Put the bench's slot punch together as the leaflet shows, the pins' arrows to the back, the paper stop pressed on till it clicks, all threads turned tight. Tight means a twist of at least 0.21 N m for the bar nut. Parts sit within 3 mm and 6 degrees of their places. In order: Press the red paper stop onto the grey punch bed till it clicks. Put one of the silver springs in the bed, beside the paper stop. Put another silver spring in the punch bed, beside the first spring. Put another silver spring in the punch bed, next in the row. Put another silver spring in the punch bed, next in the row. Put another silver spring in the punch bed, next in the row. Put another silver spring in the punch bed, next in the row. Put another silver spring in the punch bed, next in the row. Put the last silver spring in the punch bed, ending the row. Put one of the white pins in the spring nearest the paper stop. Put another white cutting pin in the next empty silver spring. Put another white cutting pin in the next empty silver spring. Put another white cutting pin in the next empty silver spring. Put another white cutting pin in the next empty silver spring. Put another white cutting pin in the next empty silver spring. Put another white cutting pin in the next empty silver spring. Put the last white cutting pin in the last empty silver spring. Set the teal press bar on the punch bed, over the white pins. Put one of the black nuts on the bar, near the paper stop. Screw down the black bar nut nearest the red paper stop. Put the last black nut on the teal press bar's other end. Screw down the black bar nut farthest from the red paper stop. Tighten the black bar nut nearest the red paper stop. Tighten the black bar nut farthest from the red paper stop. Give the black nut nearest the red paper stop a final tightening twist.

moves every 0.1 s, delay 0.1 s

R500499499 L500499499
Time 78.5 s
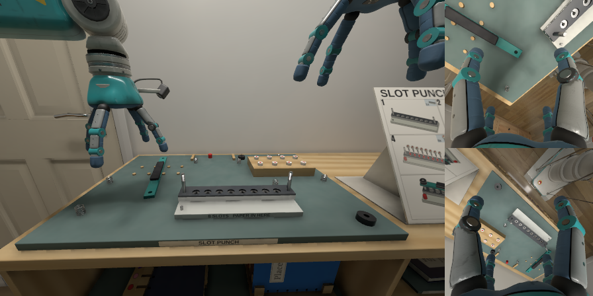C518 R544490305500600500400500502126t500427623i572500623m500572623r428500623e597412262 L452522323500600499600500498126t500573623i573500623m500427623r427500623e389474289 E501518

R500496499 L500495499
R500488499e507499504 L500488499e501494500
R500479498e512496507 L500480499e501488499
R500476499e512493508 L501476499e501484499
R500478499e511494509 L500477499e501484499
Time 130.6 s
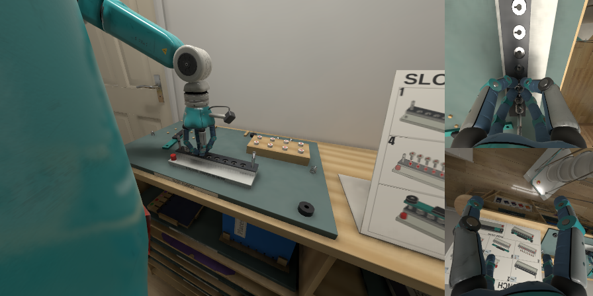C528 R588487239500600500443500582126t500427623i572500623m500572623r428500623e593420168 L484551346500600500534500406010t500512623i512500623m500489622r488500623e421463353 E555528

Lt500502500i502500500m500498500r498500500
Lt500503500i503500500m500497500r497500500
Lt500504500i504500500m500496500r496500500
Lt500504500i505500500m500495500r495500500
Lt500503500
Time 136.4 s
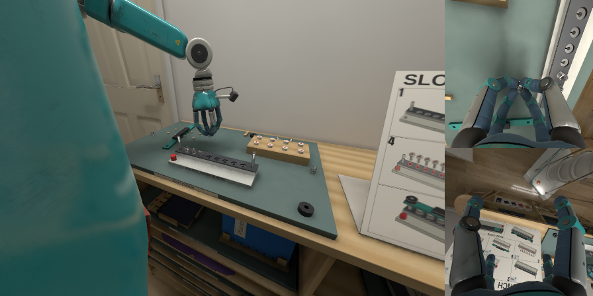C528 R588487239500600500443500582126t500427623i572500623m500572623r428500623e593420169 L489545363509599495543492410010t500513623i512500622m500489622r488500622e420461353 E555528

L500500455499508497500
L500503462499506498500
L500509473499503498500
L500509485
L500504494
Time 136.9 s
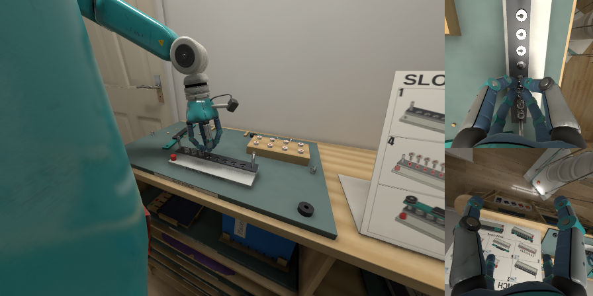C528 R588487239500600500443500582126t500427623i572500623m500572623r428500623e593420169 L489548343513599493533489406010t500513623i512500622m500489622r488500622e418461352 E555528

L499500499500501500500
Li494501497r507501496
hold
L500501501
L500503501
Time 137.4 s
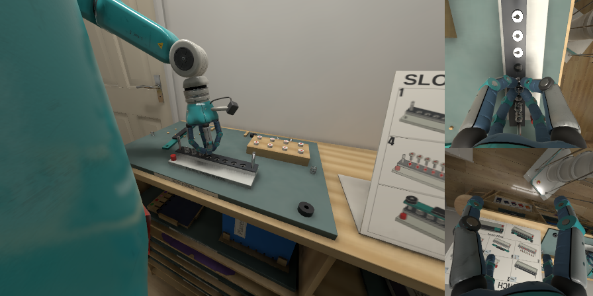C528 R588487239500600500443500582126t500427623i572500623m500572623r428500623e593420169 L489549343513599493532489406010t500513623i512500622m500489622r488500622e419461352 E555528

L500505501500499501500
L500504500t500494497i494501497r507501497
L499502500
L497501501
L497500501501500500500
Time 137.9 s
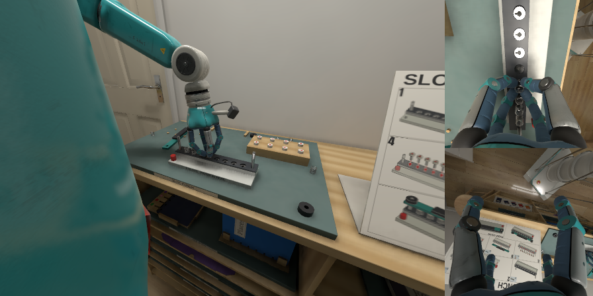C528 R588487239500600500443500582126t500427623i572500623m500572623r428500623e593420169 L489551343513599493533489406010t500513623i512500622m500489622r488500622e419463352 E555528

L499500500501500501500
L501501499502500505500i494501498r507501497e510504505
L503501498505500511500i494501498r507501497
L504499498506500512500i494501498r507501497
Li494501497r506501497
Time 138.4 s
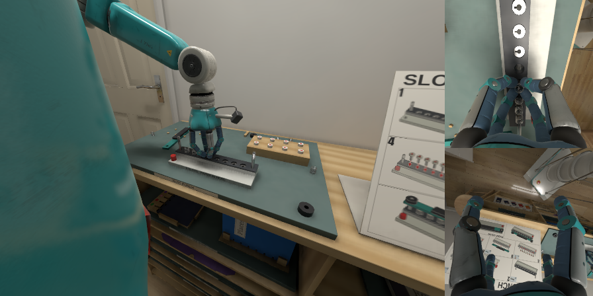C528 R588487239500600500443500582126t500427623i572500623m500572623r428500623e593420168 L489552343500600499534499406010t500513623i512500623m500489622r488500622e425467355 E555528

L500498500501500502500i494501497r506501497
Li494501497m500509495r506501497
Li494501497r507501497
Lt500497499i497501499m500505498r503501499
Lt500499500i499500500m500500501r501500500
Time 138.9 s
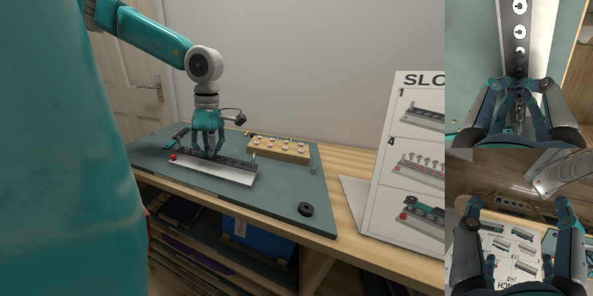C528 R588487239500600500443500582126t500427623i572500623m500572623r428500623e593420169 L489552343498600500534500406010t500513623i512500623m500489622r488500622e426467356 E555528

Lt500501500i502500500m500498500r499500500
Lt500503500i503500500m500497500r497500500
Lt500504499i504500499m500497499r496500499
Lt500504500i504500500m500497500
Li504500500m500496500r496500500
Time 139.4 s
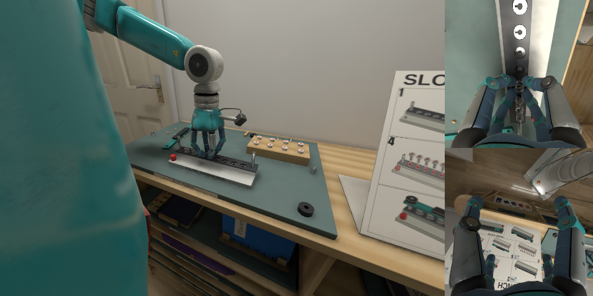C528 R588487239500600500443500582126t500427623i572500623m500572623r428500623e593420169 L489552343498600500534500406018t500517623i516500622m500485622r484500622e426467356 E555528

Lm500496501r497500501
Lt500501500
hold
L500492499
L502479499m500499500r499500500
L514474498500499500500
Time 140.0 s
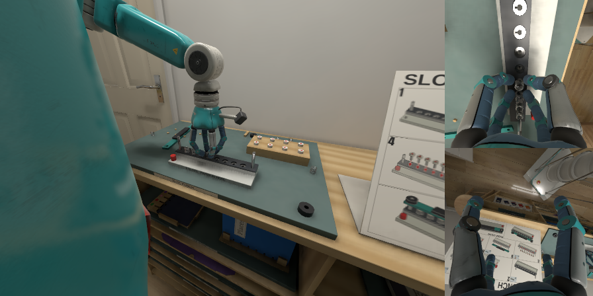C528 R588487239500600500443500582126t500427623i572500623m500572623r428500623e593420168 L490548343498600500534500406024t500519623i518500623m500482623r482500623e426465355 E555528

L534479495500497500500
L549487493500494500500
L555494493500492500500
L556498493500490500500
L555499492500489499500
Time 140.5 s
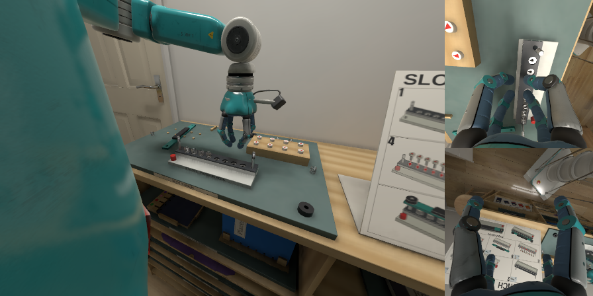C528 R588487239500600500443500582126t500427623i572500623m500572623r428500623e593420168 L514542340498600500545500411024t500519623i519500623m500481623r481500623e447475360 E555528

L555499492500489499500
L555498493500490499500
L555498493500490500500
L556499492501490500500
L553502492501491499500
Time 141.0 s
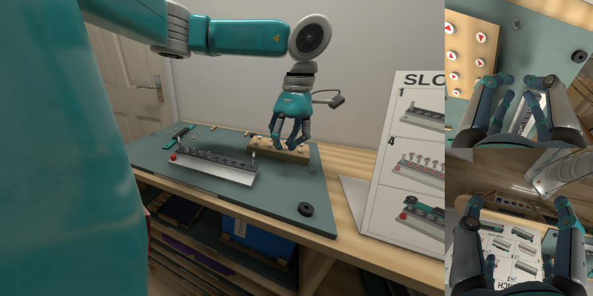C528 R588487239500600500443500582126t500427623i572500623m500572623r428500623e593420168 L545543336498600499561500421024t500519623i519500623m500481623r481500623e477482356 E555528

L549507493500493499500
L537514495500495499500
L520522498
L506521500
L500510500
